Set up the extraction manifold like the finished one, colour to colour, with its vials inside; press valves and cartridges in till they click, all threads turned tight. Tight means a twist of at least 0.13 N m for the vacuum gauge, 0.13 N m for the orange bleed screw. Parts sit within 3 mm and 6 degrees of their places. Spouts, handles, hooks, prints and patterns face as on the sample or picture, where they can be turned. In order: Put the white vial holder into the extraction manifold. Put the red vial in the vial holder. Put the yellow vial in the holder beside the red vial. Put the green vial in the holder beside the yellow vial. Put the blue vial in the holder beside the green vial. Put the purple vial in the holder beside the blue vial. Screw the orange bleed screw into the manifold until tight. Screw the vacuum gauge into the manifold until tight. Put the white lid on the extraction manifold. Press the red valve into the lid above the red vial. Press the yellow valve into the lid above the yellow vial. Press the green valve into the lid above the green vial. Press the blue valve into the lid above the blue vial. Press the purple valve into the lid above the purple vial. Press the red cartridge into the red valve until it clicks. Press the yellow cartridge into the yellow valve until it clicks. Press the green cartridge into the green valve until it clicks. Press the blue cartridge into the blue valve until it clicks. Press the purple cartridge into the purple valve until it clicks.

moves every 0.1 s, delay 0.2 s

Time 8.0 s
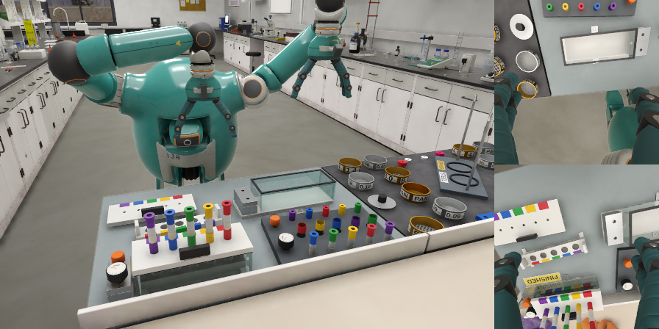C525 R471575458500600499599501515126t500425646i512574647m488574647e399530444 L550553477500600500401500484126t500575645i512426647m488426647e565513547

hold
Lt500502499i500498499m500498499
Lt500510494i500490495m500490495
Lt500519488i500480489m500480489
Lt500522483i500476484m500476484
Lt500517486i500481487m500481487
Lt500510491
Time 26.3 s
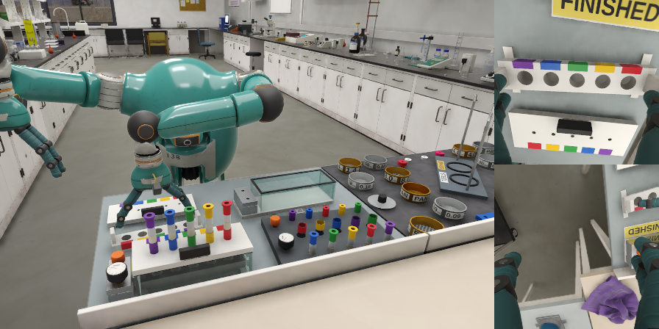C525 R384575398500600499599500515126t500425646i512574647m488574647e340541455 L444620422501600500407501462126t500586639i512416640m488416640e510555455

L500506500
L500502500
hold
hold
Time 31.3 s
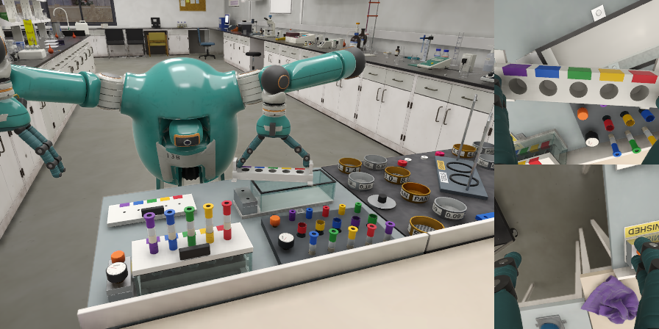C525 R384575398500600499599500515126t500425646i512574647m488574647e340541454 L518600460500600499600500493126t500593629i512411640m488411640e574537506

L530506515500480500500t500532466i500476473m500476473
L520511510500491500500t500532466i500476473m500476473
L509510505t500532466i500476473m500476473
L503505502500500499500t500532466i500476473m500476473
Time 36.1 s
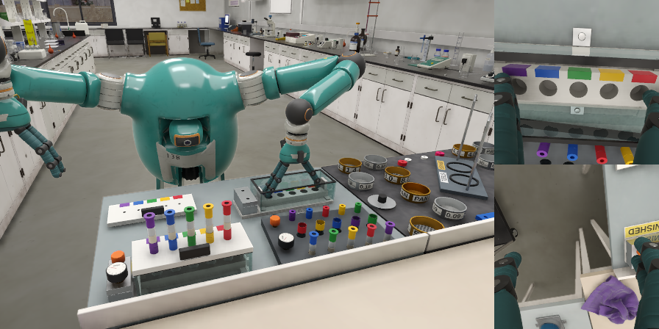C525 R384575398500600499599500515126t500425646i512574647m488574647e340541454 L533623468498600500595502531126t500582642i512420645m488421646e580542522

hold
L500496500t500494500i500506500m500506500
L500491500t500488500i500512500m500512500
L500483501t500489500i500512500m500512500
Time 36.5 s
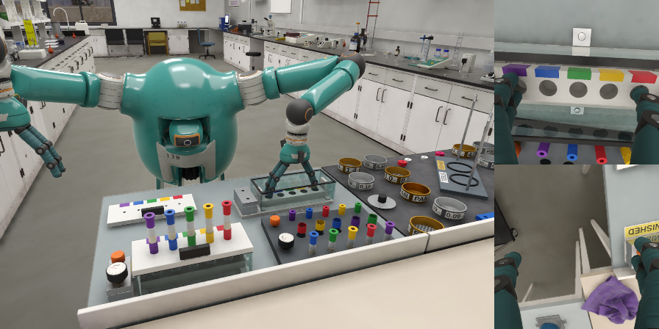C525 R384575398500600499599500515126t500425646i512574647m488574647e340541454 L533623468497600500595502531126t500574645i512426647m488427646e580542522

L500479501t500491500i500511500m500511500
L500481499t500493500i500511500m500511500
L500485497t500494500i500511500m500512500
L500488494501502500500t500494500i500511500m500511500
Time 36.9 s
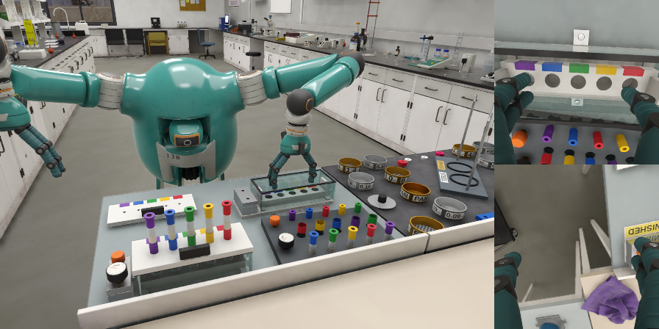C525 R384575398500600499599500515126t500425646i512574647m488574647e340541454 L533615469497600500595503531102t500561646i512442647m488442647e580541525

L500489491501504501500t500493500i500511500m500512500
L500490487500507501500t500493500i500511500m500512500
L500492484499508500500t500492500i500511500m500512500
L500495482500510500500t500491500i500512500m500512500
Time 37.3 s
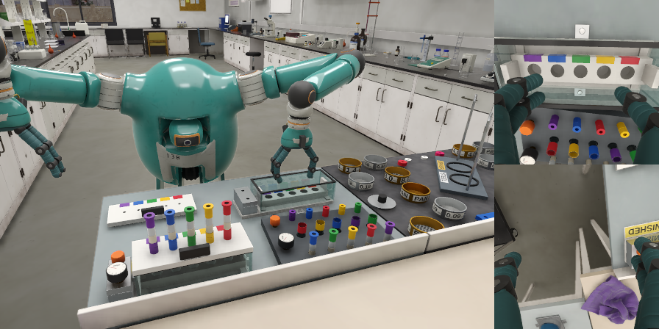C525 R384575398500600499599500515126t500425646i512574647m488574647e340541454 L533610465496600501596503527080t500553646i512455647m488456647e580540523

L500497481500511500500t500491500i500512500m500512500
L500499480500511500500t500491500i500512500m500512500
L500500481500511500500t500490500i500512500m500511500
L500501483500511500500t500488500i500506500m500506500
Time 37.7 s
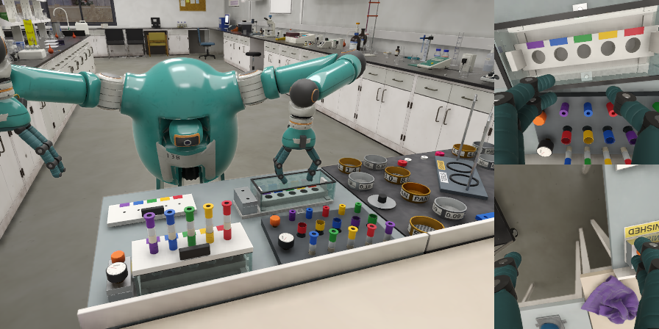C525 R384575398500600499599500515126t500425646i512574647m488574647e340541454 L533608457497600501599503512055t500542646i512469647m488471647e579540517

L501501483499511500500t500488500i500505500m500504500
L501502483499511500500t500487500e495498487
L500502484500511501500t500494498i500507498m500506498
L500501484500511501500t500496500i500501500m500500499
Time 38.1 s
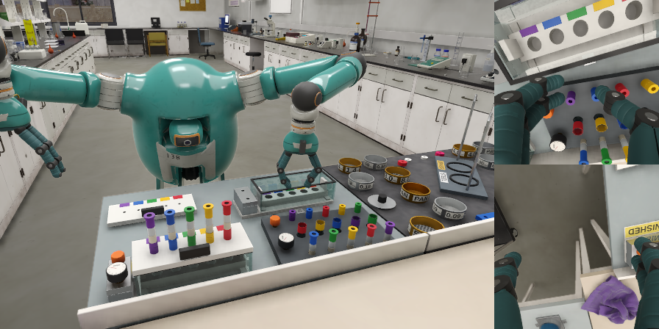C525 R384575398500600499599500515126t500425646i512574647m488574647e341541454 L533608450497600501600504495033t500529646i512478647m488479647e577540511

L500502483499512500500t500498500m500499500
L500502483499512500500
L500502483500511500500i500499500
L501502482500511500500
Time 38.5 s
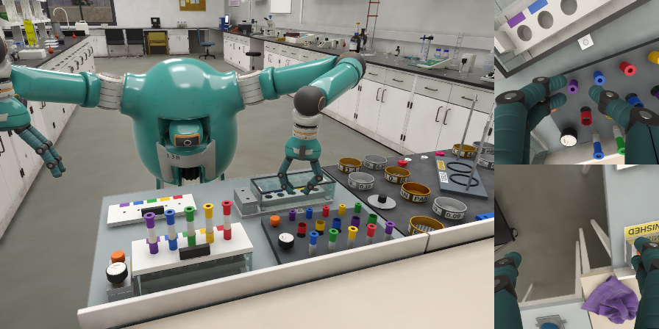C525 R384575398500600499599500515126t500425646i512574647m488574647e341541454 L533609442496600502597504477025t500523646i512480647m488480646e575540505

L501502481500511500500
L500502481500510500500
L500502481499510500500
L500502481499509500500
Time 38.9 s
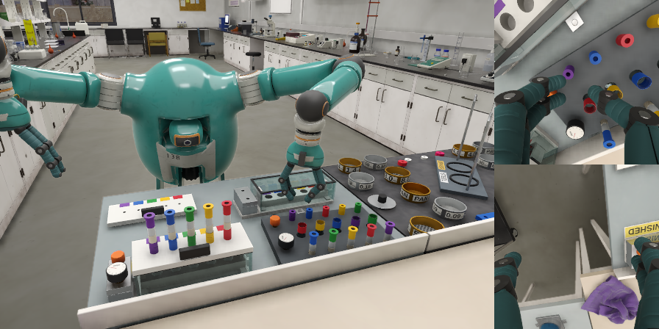C525 R384575398500600499599500515126t500425646i512574647m488574647e341541454 L533610434496600503592505462025t500522646i512480647m488480646e572542498

L500502482500507500500
L500503484500505500500
L500503486500503500500
L500502488
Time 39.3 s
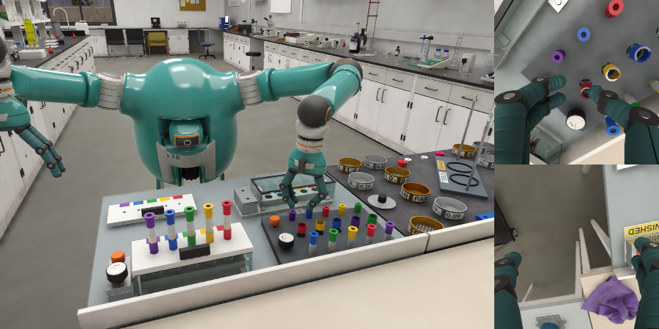C525 R384575398500600499599500515126t500425646i512574647m488574647e341541454 L533611426496600503586505450025t500522646i512480647m488480646e568544490

L500502490
L501502492
L500503494
L500502496
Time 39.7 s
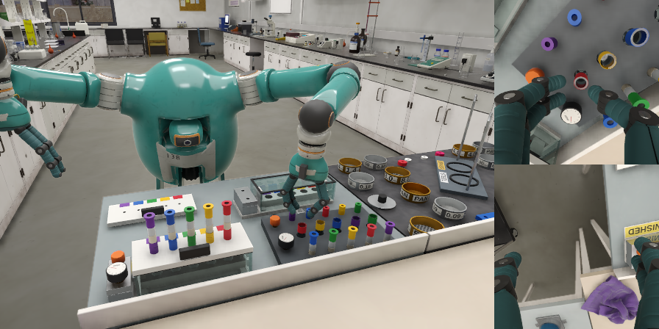C525 R384575398500600499599500515126t500425646i512574647m488574647e341541454 L534612421496600503586505449025t500522646i512480647m488480646e566545487

L500502498
hold
hold
hold
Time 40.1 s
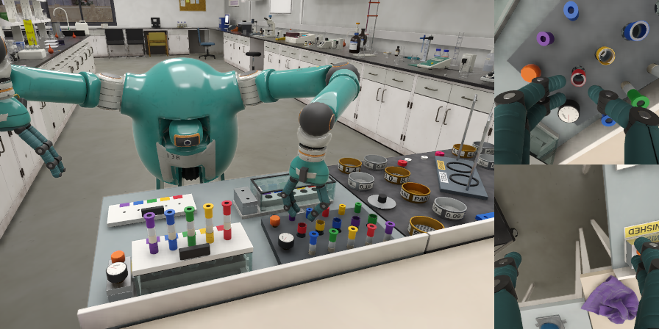C525 R384575398500600499599500515126t500425646i512574647m488574647e341541454 L534613420496600503586505449025t500522646i512480647m488480646e565546486

L501504500
L502509500
L502516500
L501520500499501501500e500503498
L501518500e500503499
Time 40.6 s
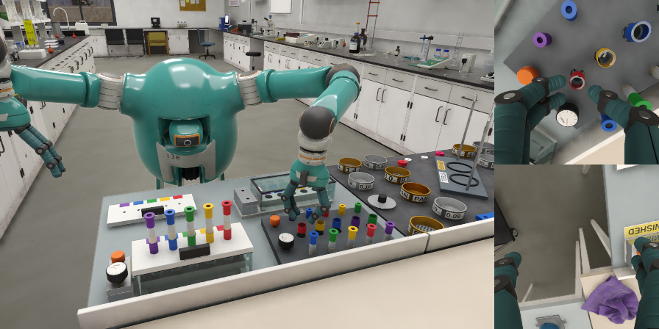C525 R384575398500600499599500515126t500425646i512574647m488574647e340541454 L534616420497600503586505449025t500522646i512480647m488480646e565546486

L500512500500500500500
L500507500
hold
hold
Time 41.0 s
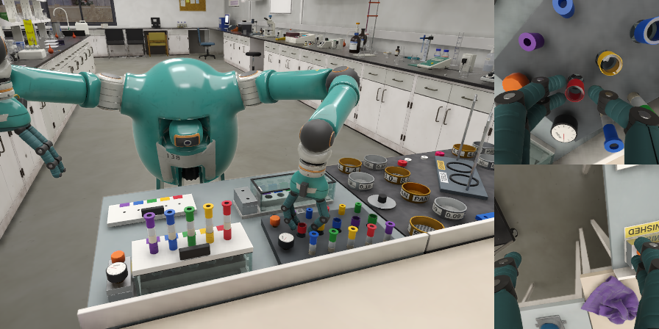C525 R384575398500600499599500515126t500425646i512574647m488574647e341541454 L534623420496600503586505448025t500522646i512480647m488480646e565548485

hold
Lt500495500i500505500m500504500
hold
Lt500494500i500505500m500505500
L500499500500501500500t500494500i500505500m500505500
L500497500t500495500i500505500m500505500
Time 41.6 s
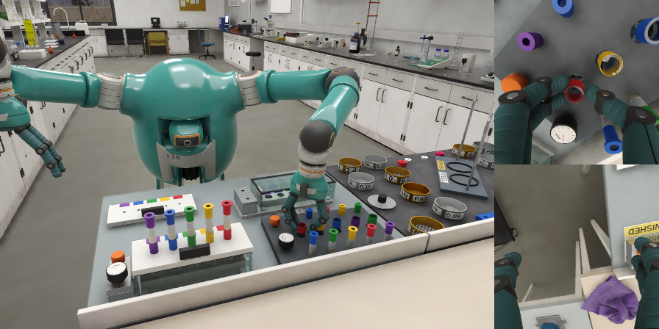C525 R384575398500600499599500515126t500425646i512574647m488574647e341541454 L534623420496600503586505448017t500518646i512484647m488483646e565548485

L500494500500500500500t500499500i500506500m500500501
L500489500500499500500t500496498i500503499m500502499
L500483501t500491496i500505497m500506497
L502477506
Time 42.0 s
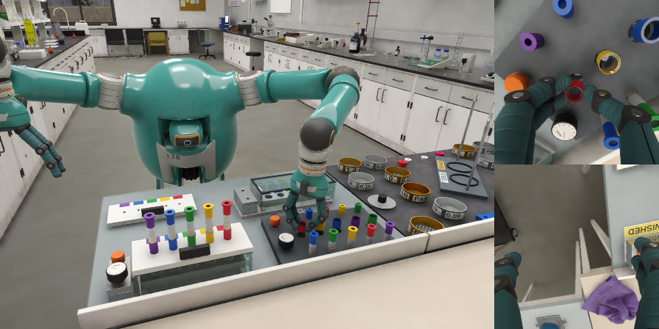C525 R384575398500600499599500515126t500425646i512574647m488574647e340541454 L534621420496600503585505448012t500516646i512487648m488485647e565548485

L505472515
L510472529t500492497i500506498
L514476542m500506498
L517483550
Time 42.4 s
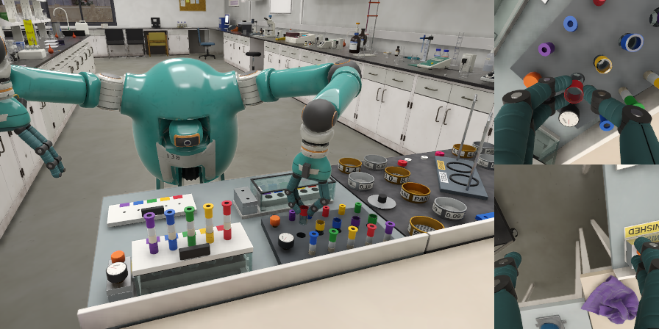C525 R384575398500600499599500515126t500425646i512574647m488574647e340541454 L536609427496600503586505449010t500514645i512487646m488486646e569543493

L517487551500499500500t500491497i500507498
L517489552t500490496m500507497
L518490553t500489495i500508497m500508497
L518495553501500500500
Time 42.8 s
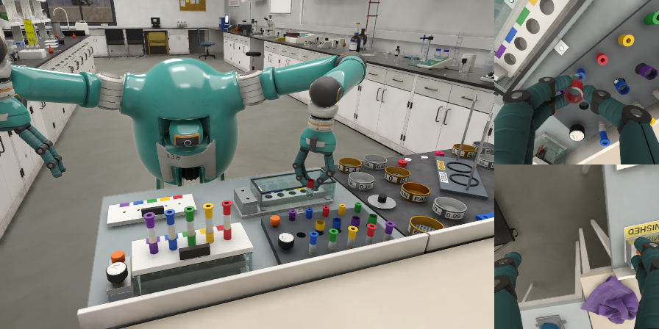C525 R384575398500600499599500515126t500425646i512574647m488574647e341541454 L543603446496600502586505449010t500514645i512487647m488486646e577540509

L517502550i500509497
L513516539501499500500t500490496
L509529527
L505528514
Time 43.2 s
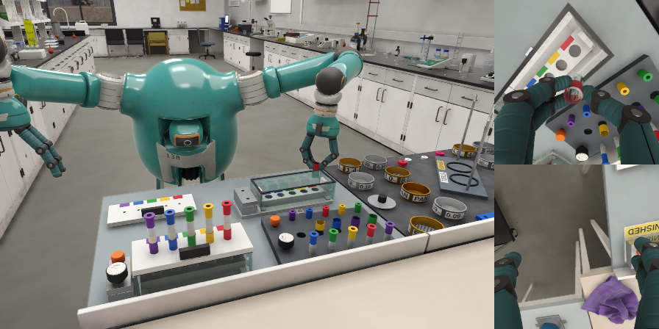C525 R384575398500600499599500515126t500425646i512574647m488574647e340541454 L550602468496600502586505450010t500513645i512487647m488486646e581540533

L502519505
L500510501
hold
hold
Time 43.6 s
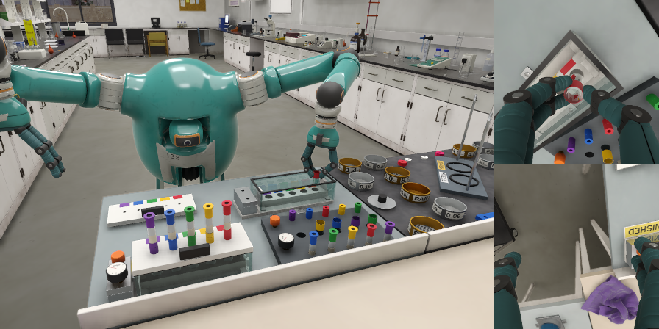C525 R384575398500600499599500515126t500425646i512574647m488574647e340541454 L552613474496600503587505450010t500513645i512487647m488486646e581540540

hold
L501503499501500500500
L501506499503500501500
L501508499
L500508500
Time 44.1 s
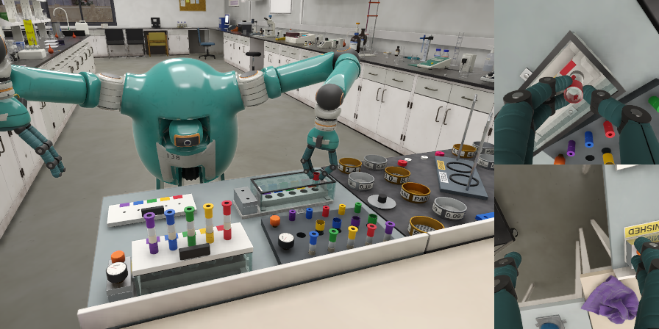C525 R384575398500600499599500515126t500425646i512574647m488574647e341541454 L552614474496600504587506450010t500513645i512487647m488486646e581540540

L500509500
L500509500
L500508500
L500506500
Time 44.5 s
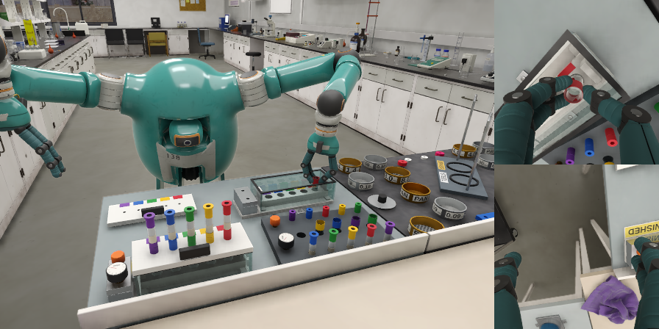C525 R384575398500600499599500515126t500425646i512574647m488574647e341541454 L552618473495600506587507450010t500513645i512487647m488486646e581541538

hold
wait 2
Lt500495498i500505498m500504499
Lt500501500i500501500m500501500
L500499500t500501500i500498500m500499500
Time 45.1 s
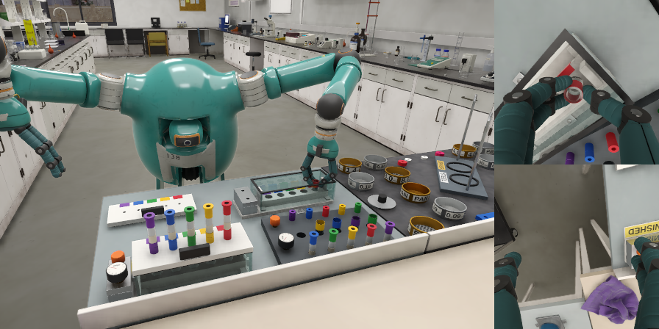C525 R384575398500600499599500515126t500425646i512574647m488574647e341541454 L552620473495600506587507450010t500513645i512487647m488486646e581541537

L500496500t500502500i500497500m500497500
L500489500t500502500i500496500m500496500
L500482499
L499474495t500502500m500499500
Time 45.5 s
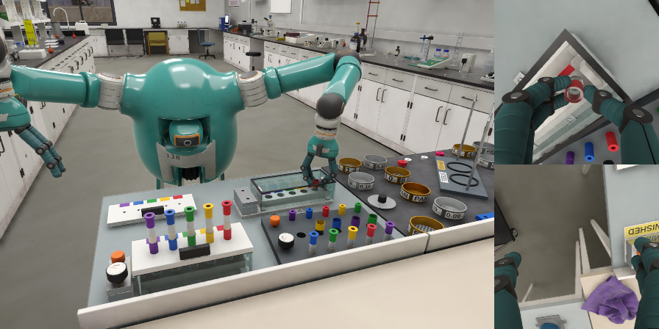C525 R384575398500600499599500515126t500425646i512574647m488574647e341541454 L552618473495600505587507450015t500516646i512485647m488484646e581541538

L498470487
L496477471499498500500
L494487455499497500500t500501500e498499457
L494498447499497500500e495500449
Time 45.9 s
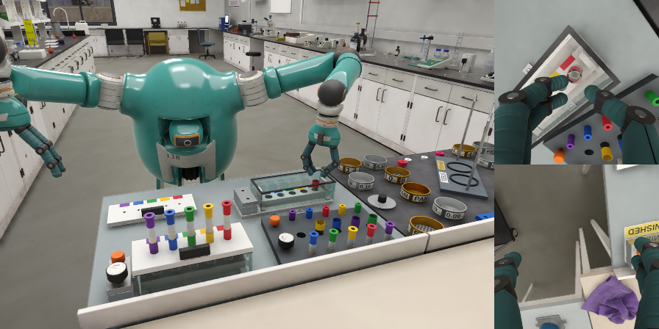C525 R384575398500600499599500515126t500425646i512574647m488574647e341541454 L552609471495600505587507451019t500518646i512482647m488482646e581540537

L494506445499497499500e491500448
L493511446499496499500
L493511447
L494512451499498500500
